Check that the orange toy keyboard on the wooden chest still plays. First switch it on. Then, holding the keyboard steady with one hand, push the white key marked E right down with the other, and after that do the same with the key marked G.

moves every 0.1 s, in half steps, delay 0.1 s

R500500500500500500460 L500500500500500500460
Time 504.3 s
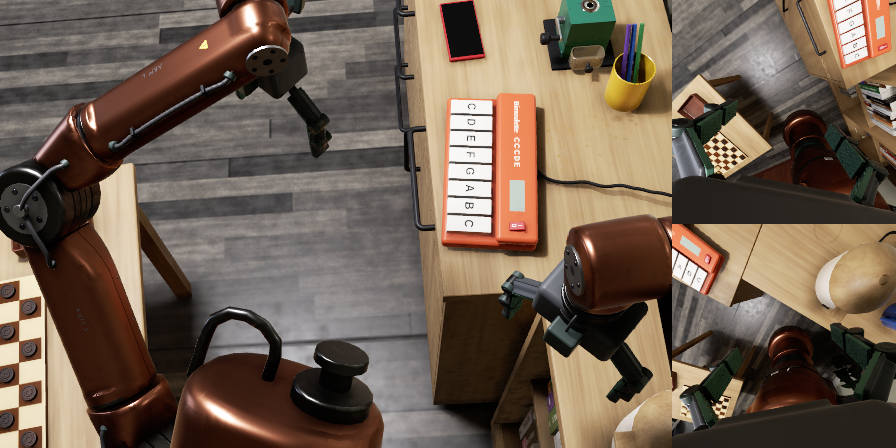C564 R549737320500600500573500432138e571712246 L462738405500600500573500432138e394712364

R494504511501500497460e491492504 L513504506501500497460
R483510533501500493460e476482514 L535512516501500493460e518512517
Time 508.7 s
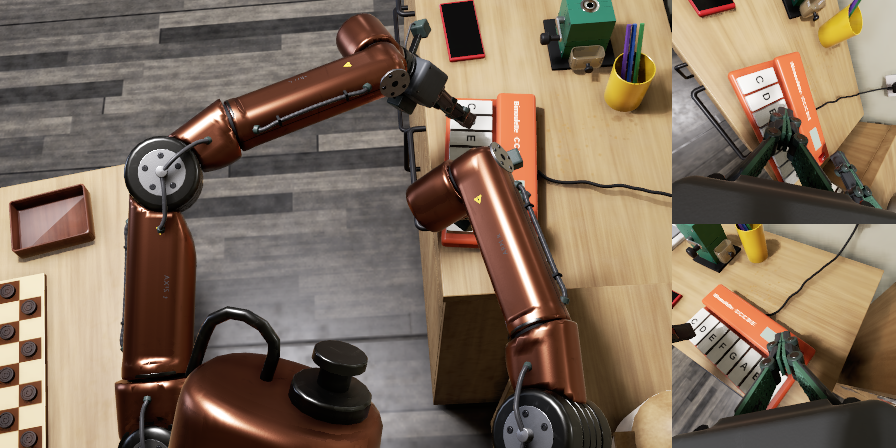C564 R550794403552575541570491429000e542733293 L531796442560580501563454437000e422738385

R488518518522494500500 L497500497496500495500
R494514507513496501500
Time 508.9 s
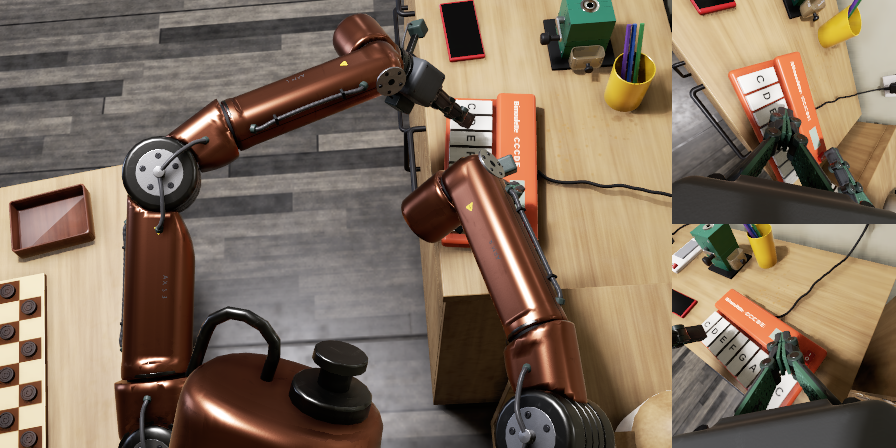C564 R548796405551571548571497429000e542733293 L531796441561579501562453438000e421739385

R498506501
hold
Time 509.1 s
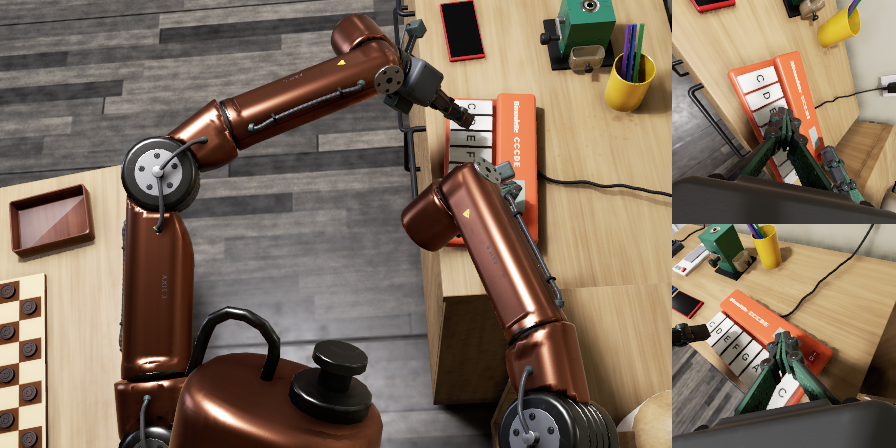C564 R548797406550569551572499430000e543732292 L531796441562579500562451438000e420740385

hold
L500500500
hold
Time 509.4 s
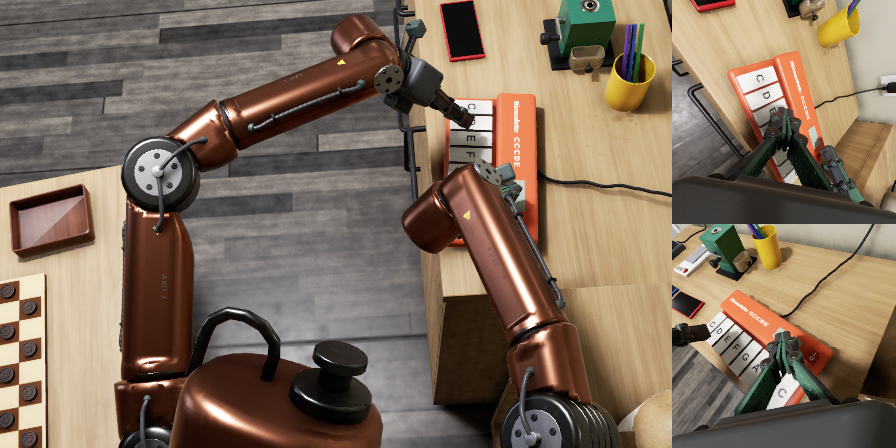C564 R548797406550569552572500430000e544732292 L531796441562579500562451438000e420740385

R500510500 L502506499
R500526500 L501516497
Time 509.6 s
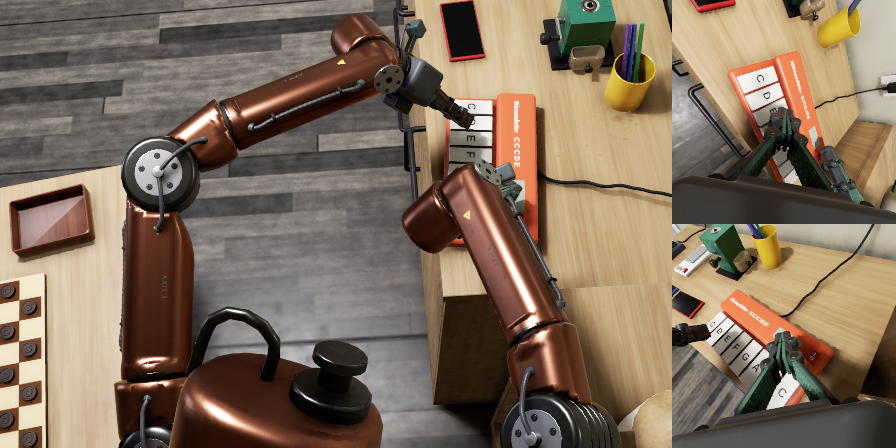C564 R548797406550569552572500430000e544732292 L531796441562579500562451438000e420740385

R500540500 L501526497
R499542498 L500532500501498502500
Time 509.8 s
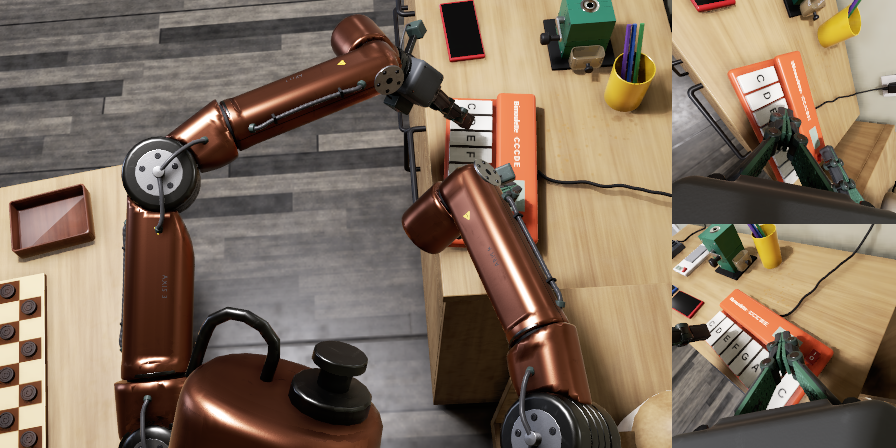C564 R548798406550569552572500430000e544733292 L531796441562579500562451438000e420740386

R499534498 L500536500
R499524498 L499540498
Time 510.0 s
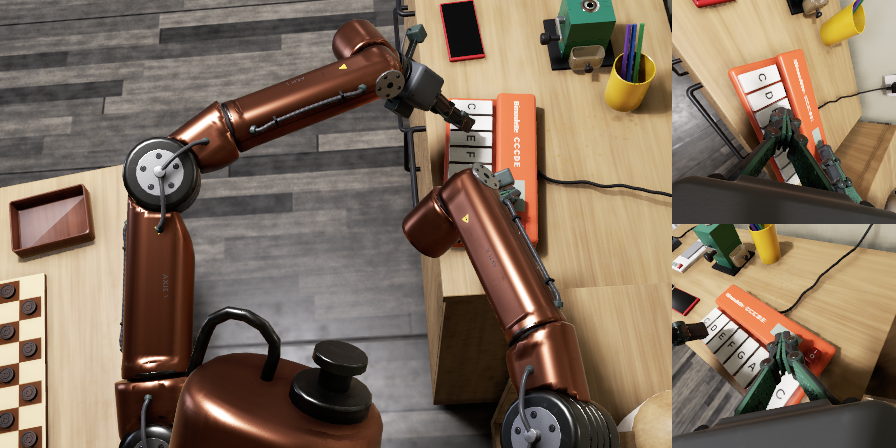C564 R548803406550570551572500430000e544734293 L531799441562579500562451438000e420741386

R499516498 L499542498
L499540498
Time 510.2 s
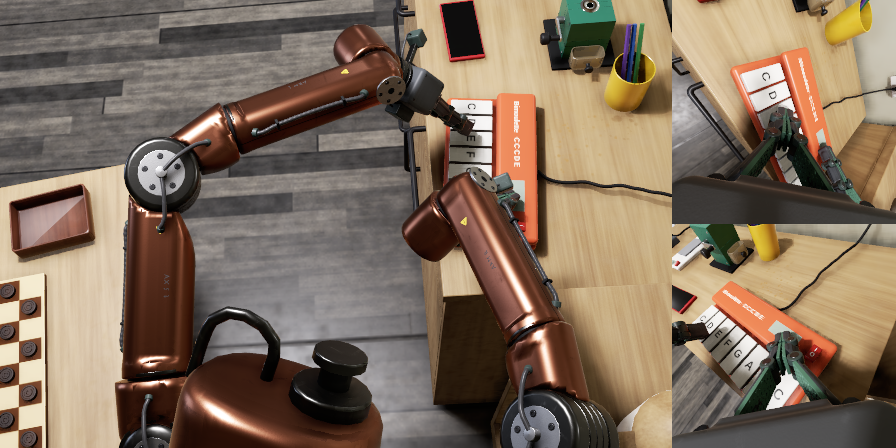C564 R548805406550569552572500430000e544735293 L531803441561579500562452438000e420742386

L500530500
L500520500
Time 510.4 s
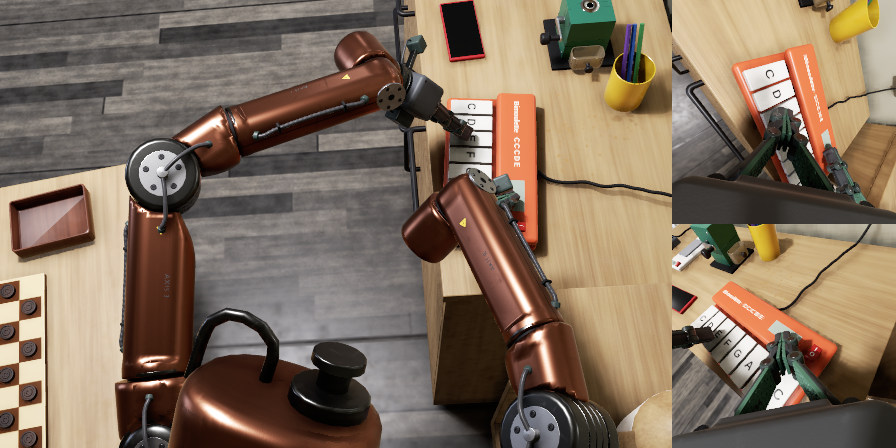C564 R548805406550569552572500430000e544735293 L531805441561579500562452438000e420743387

L500500500e504496500
L500484500e505488496
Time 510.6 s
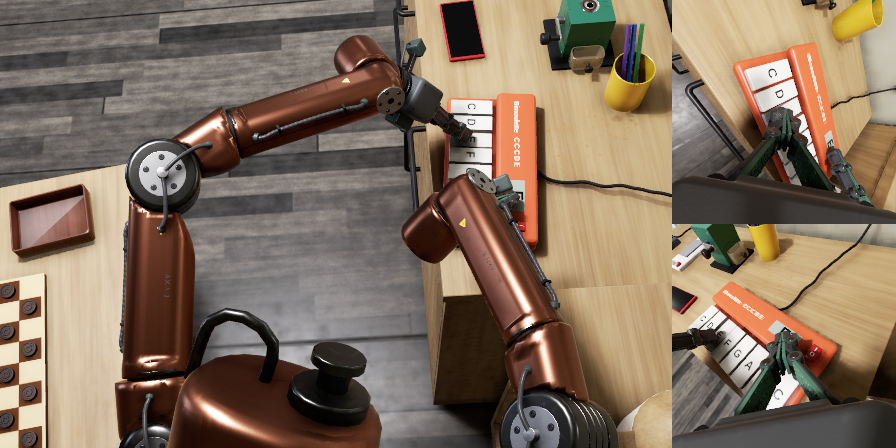C564 R548805406551569552572500430000e544735293 L531807441562579501562452438000e420744387

L499470492
L498460479
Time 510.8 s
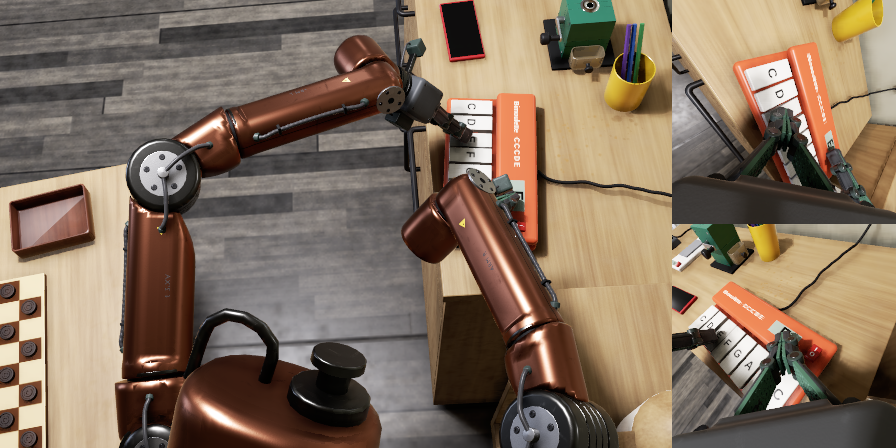C564 R548805406551569552572500430000e544735293 L531807441561579501562452438000e420743387

L496466452
L493476425
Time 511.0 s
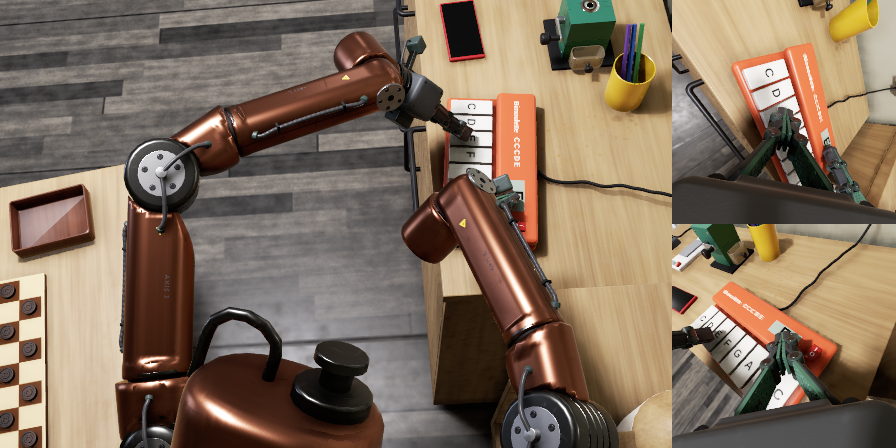C564 R548805406551569552572500430000e544735293 L531805441561579501562452438000e419742386

L491494415
L493506423e461476488
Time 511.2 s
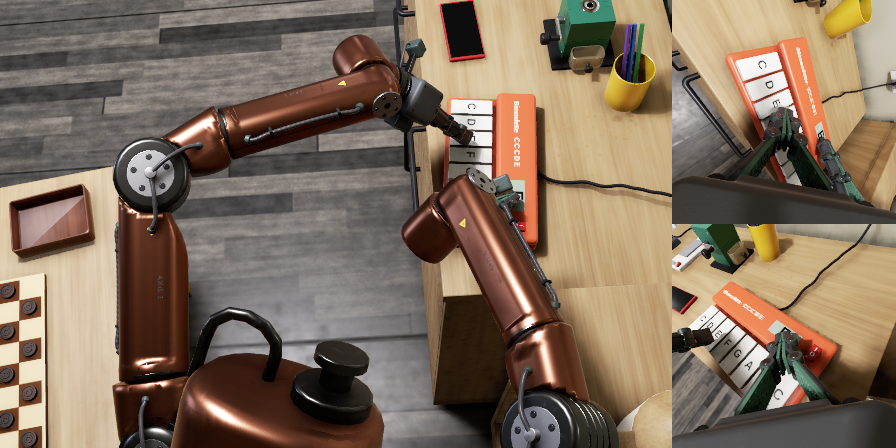C564 R548805406551569552572500430000e544735293 L530802435561579501563452438000e416739385

L496520448
L498528473
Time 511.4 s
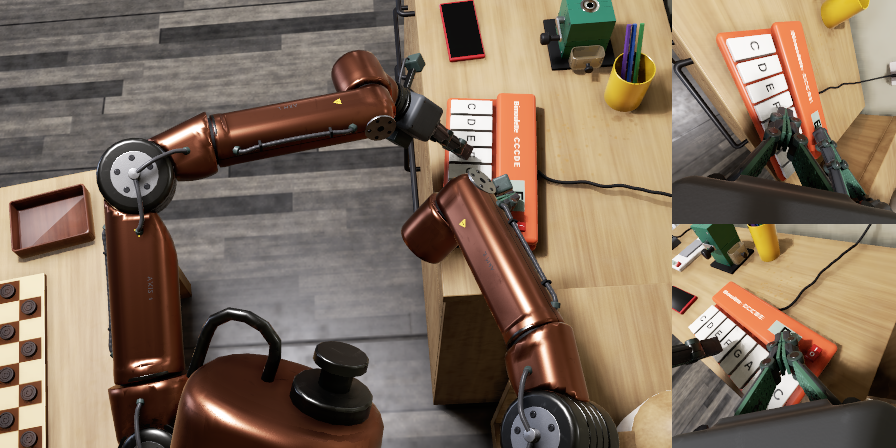C564 R548805406551569552572500430000e544735293 L530802428561579501563452438000e412737384

L500532489
L499532498
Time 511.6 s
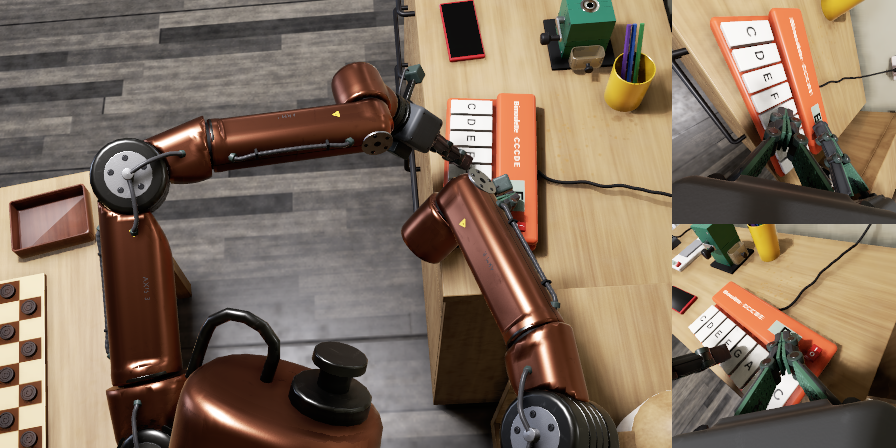C564 R548805406551569552572500430000e544735293 L530804425561579501563452438000e411736383

L500524500
L500516500
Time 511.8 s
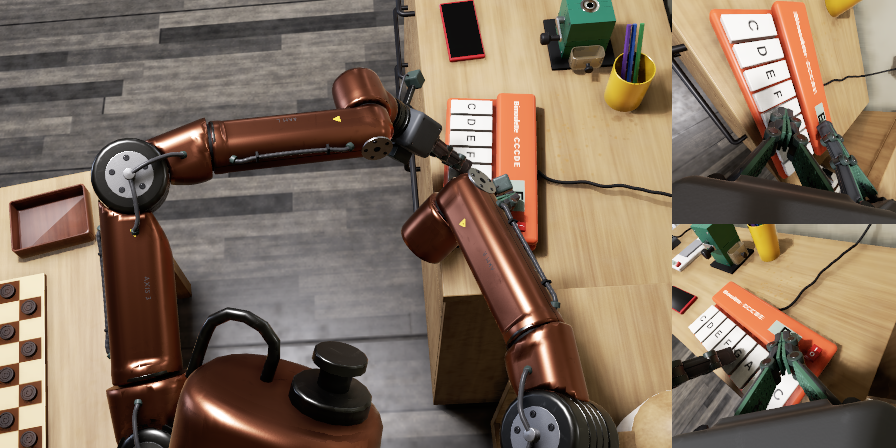C564 R548805406551569552572500430000e544735293 L529806424561579501563452438000e411737384

L500500500
L500484500498500501500
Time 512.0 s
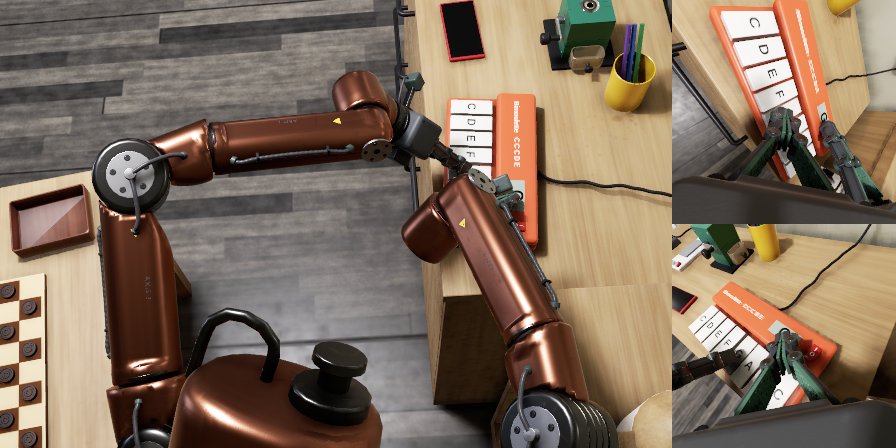C564 R548805406551569552572500430000e544735293 L529807424562579501562452438000e411738384

L500462500
L502444499e501480491
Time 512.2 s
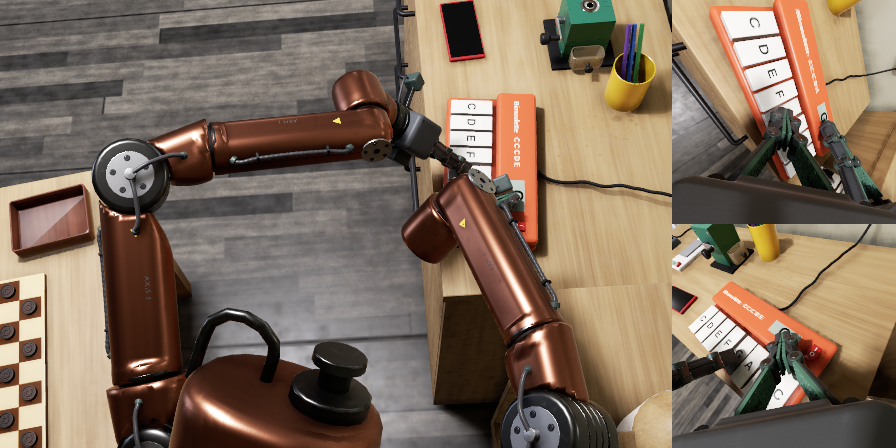C564 R548805406551569552572500430000e544735293 L529807424561579501562452438000e411738384

L502448499
L502466499
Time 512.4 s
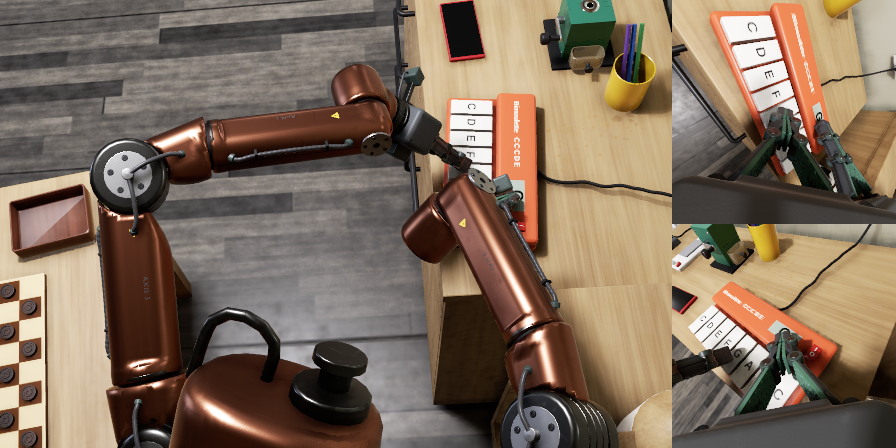C564 R548805406551569552572500430000e544735293 L529803424561579500562451439000e410737384

hold
hold
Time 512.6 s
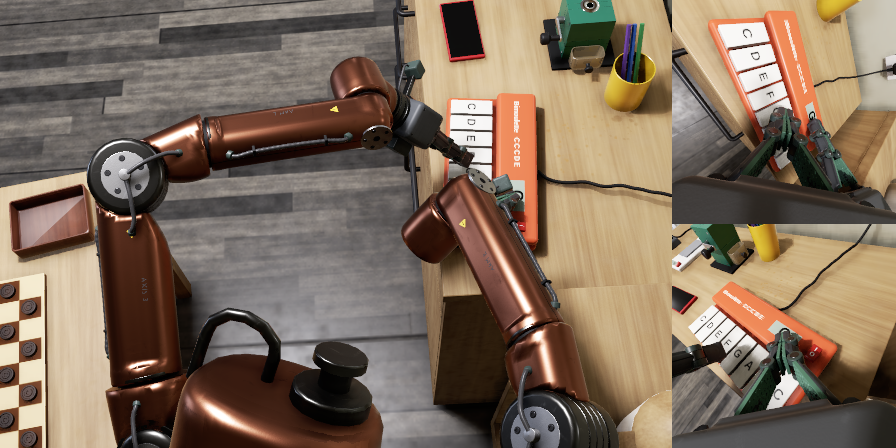C564 R548805406551569552572500430000e544735293 L529799424561579500562452439000e410735383

hold
R499492498498502501540 L500486500500500500540
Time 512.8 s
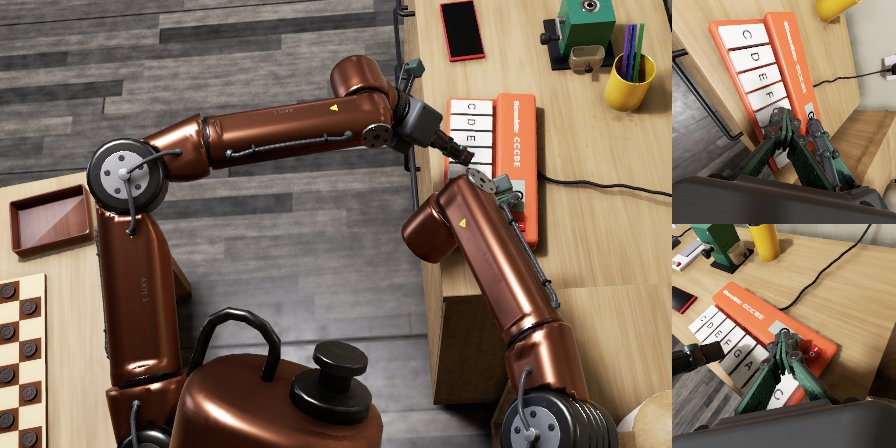C564 R548805406551569552572500430000e544735293 L529799424561579500562452439000e410735383

R498472496498502501540 L496472500500500500540
R497442493498500501540 L487454501500500500540
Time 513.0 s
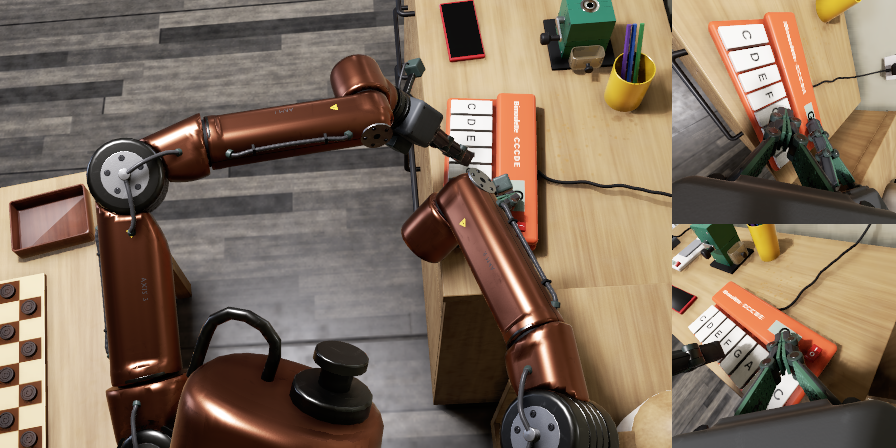C564 R548805406551569551571500430002e544735293 L530798424561579500562452439000e410735383

R496412484501500502540 L476442499500500500540
R493402473500500500540 L465440499500500500540
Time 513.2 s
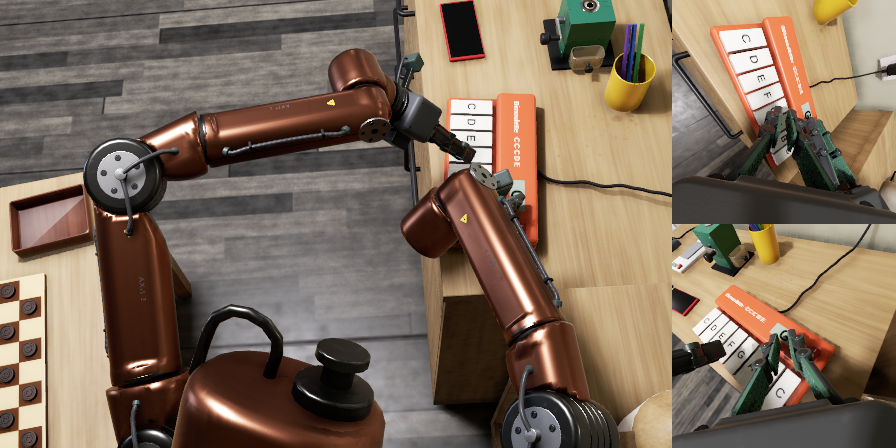C564 R547800405551569551571500430021e544734293 L528794425561579500562451439014e410734382

R489404463500500500540 L455446501500500500540
R486410454498500501540 L449454501500500500540
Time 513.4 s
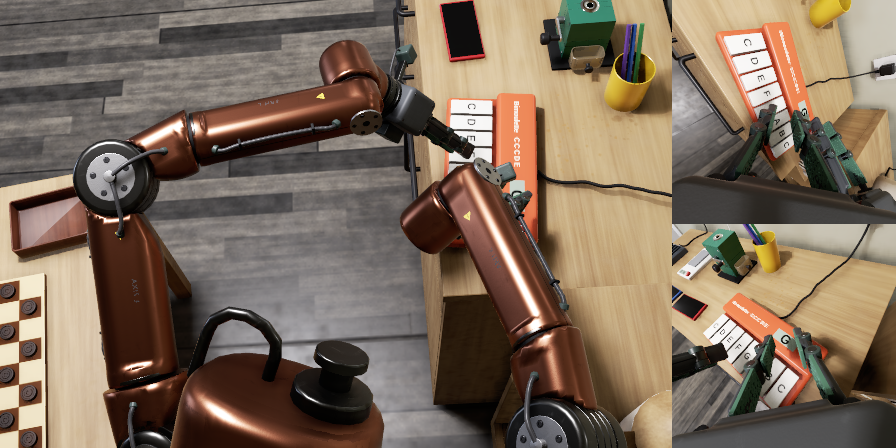C564 R547791403550569551571500430039e545730290 L525789424561579500563452439031e407733382

R485416446500500500540 L441458503500500500540e452492487
R482422434500500500540 L438462501500500500540
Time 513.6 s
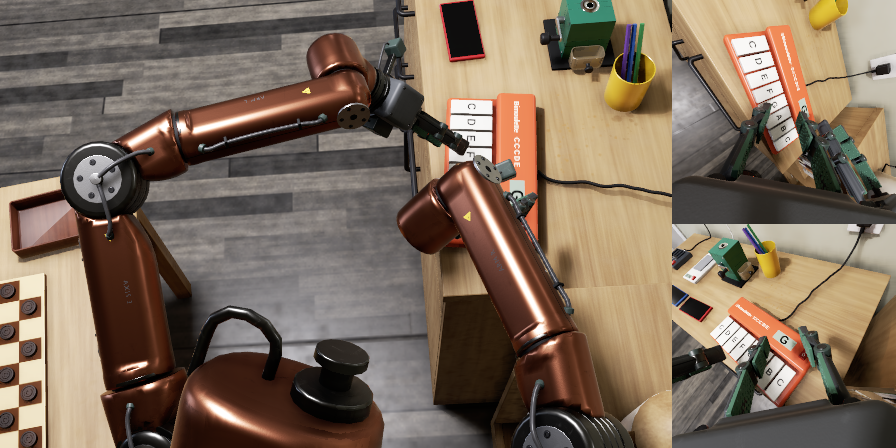C564 R546784399550570551571500430057e545725287 L521785425562579500562451439049e403733381

R480432428500500500540 L435468500500500500540
R479442427498502501540 L438474501501500502540
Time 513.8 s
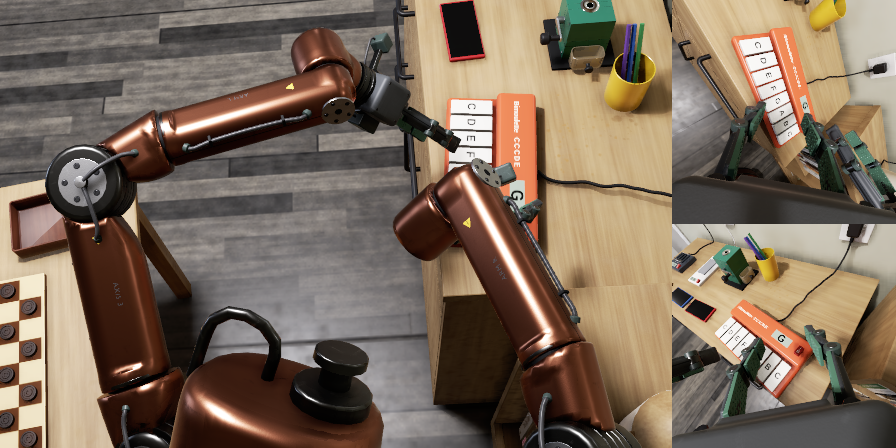C564 R544777394550569552572500430075e547720282 L516782425562579501562451439067e399732379

R479454433498502501540 L442482502501500502540
R482466445498502501540 L456486503500502500540
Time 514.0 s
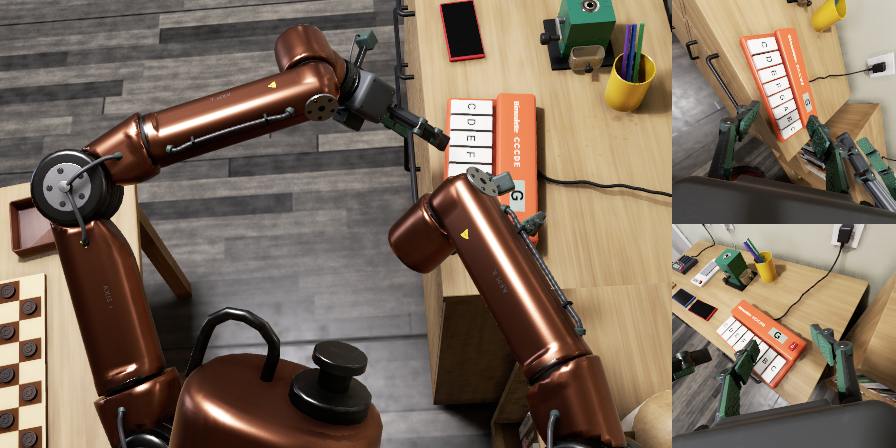C564 R543774389550569552572500430088e548715277 L512780425562579501563452439081e394733378

R487478458498500501540e501472470 L466490501500502500540
R494488474498500501532e499482481 L480494499498500501539
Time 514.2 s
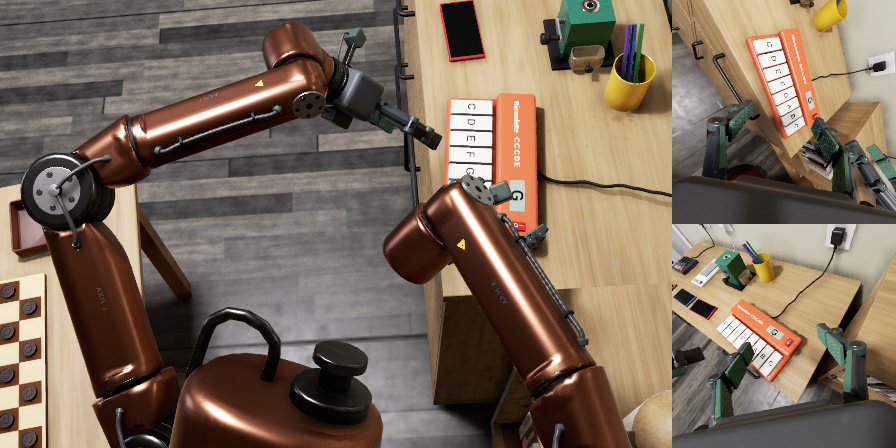C564 R541770383550569552571500430110e549712274 L507779425562579501562452438103e391734377

Re500492489
hold
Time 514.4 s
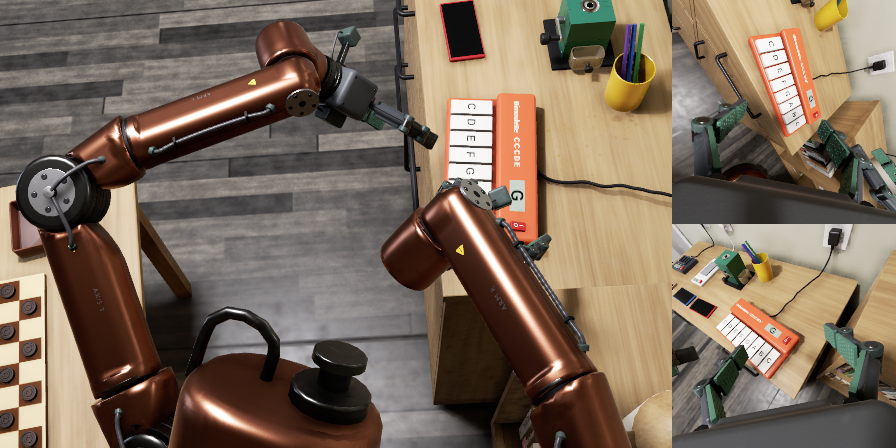C564 R541769381550570551572500430128e549710272 L505778425561579500562452439121e389734377

R499500498 L500500500500500500500
L500498500
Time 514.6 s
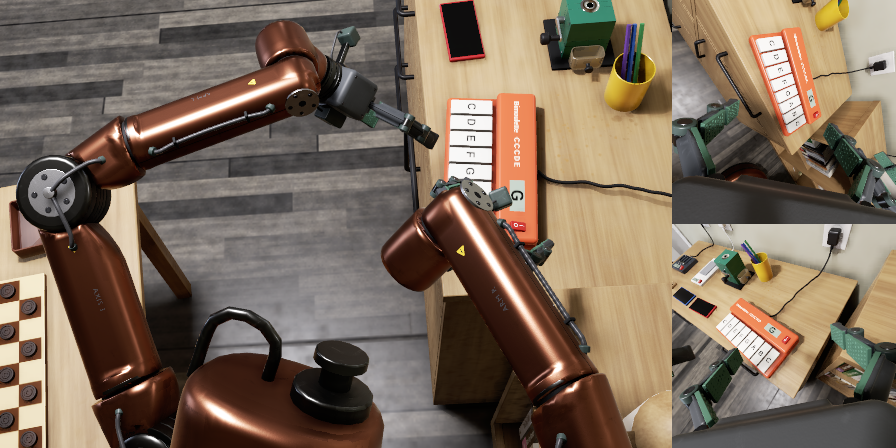C564 R541769381550570551571500430138e549710271 L505778425561579500563452439138e389734377

hold
hold
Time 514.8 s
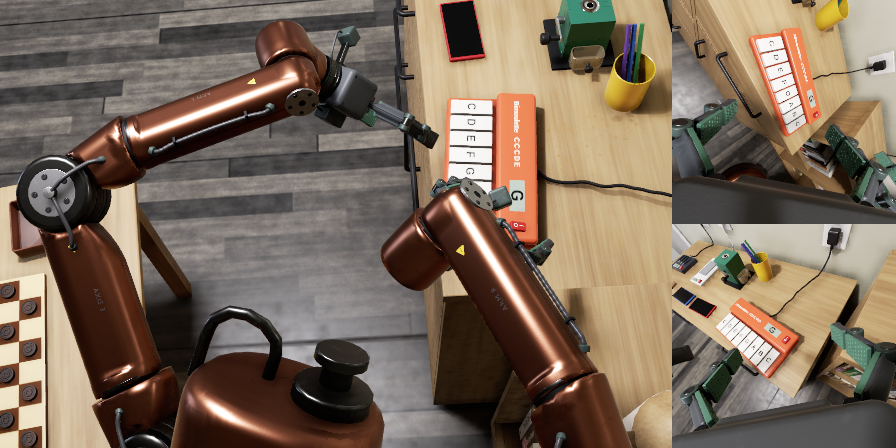C564 R541769381550570551571500430138e549710271 L505778425561579500563452439138e389734377

hold
hold
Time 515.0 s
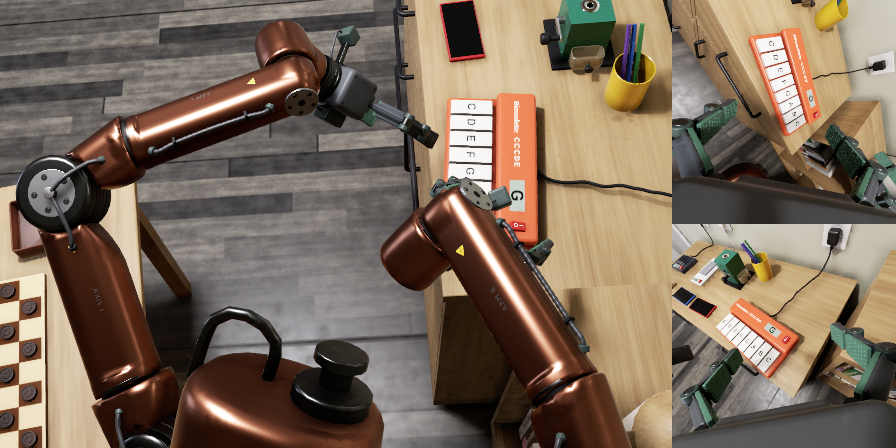C564 R541769381550570551571500430138e549710271 L505778425561579500562452439138e389734377

hold
hold
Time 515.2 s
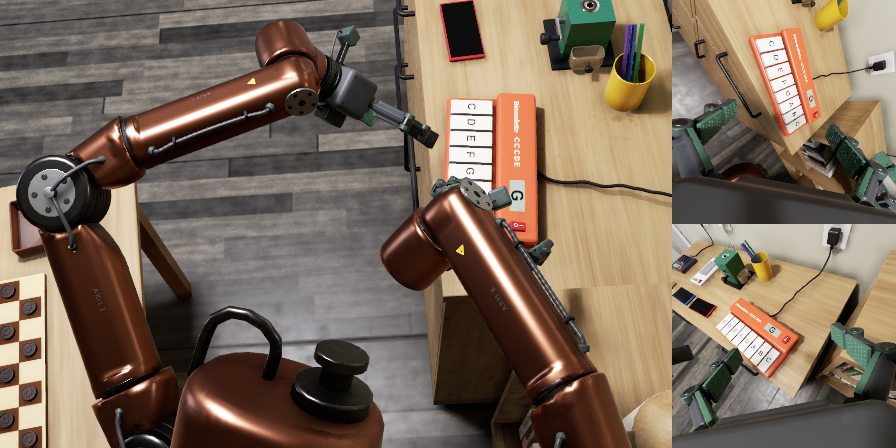C564 R541769381550570551571500430138e549710271 L505778425561579500563452439138e389734377

hold
hold
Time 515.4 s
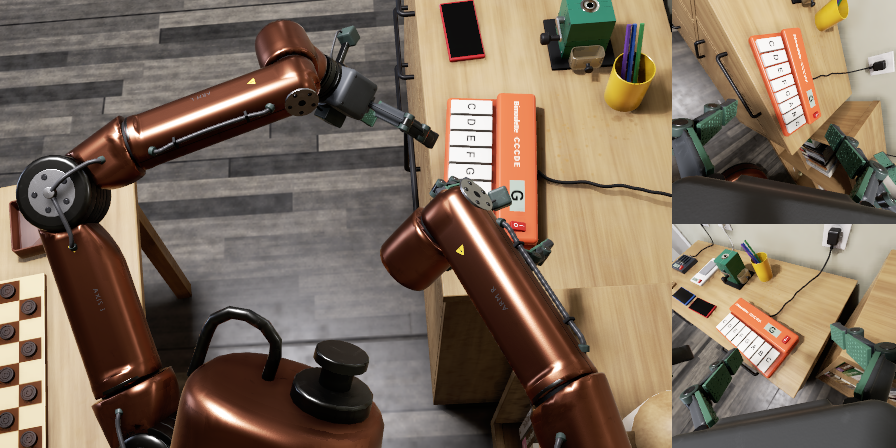C564 R541769381550570551571500430138e549710271 L505778425561579500563452439138e389734377

hold
hold
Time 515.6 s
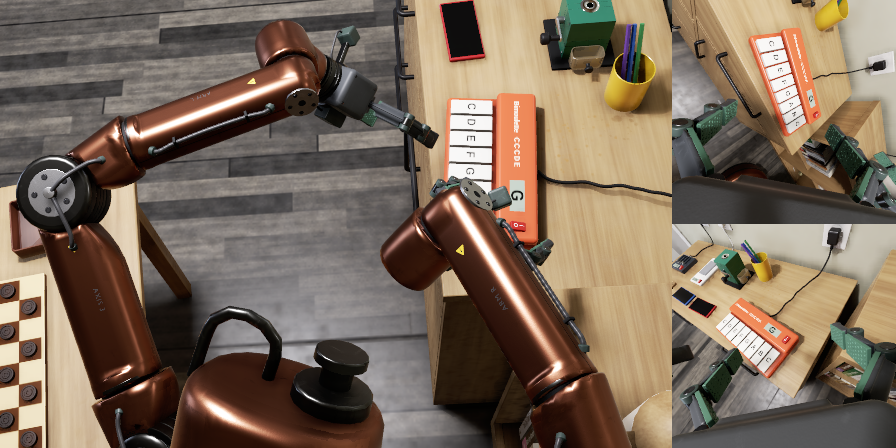C564 R541769381550570551571500430138e549710271 L505778425561579500563452439138e389734377

done
